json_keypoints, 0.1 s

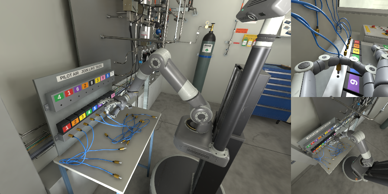R 612 190 846, 15 95 -27, -3 27 96, 0, tips 0 -12 158, 30 94 176, 0 9 160, -30 94 176. Camera 97 750 1353, 36 -82 -45, -90 -43 6
{"arm": {"points": [594.4, 75.7, 878.6, 612.3, 187.2, 836.9, 611.7, 192.7, 856.1], "thumb": [0.0, -12.4, 158.0], "index": [30.3, 93.7, 176.3], "middle": [0.0, 8.8, 160.3], "ring": [-30.3, 94.3, 176.5]}}

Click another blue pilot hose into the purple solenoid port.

{"arm": {"points": [594.0, 75.8, 878.6, 612.0, 187.3, 836.8, 611.4, 192.8, 856.1], "thumb": [0.0, -7.9, 155.7], "index": [30.3, 93.8, 176.1], "middle": [0.0, 1.2, 156.5], "ring": [-30.3, 93.8, 176.9]}}
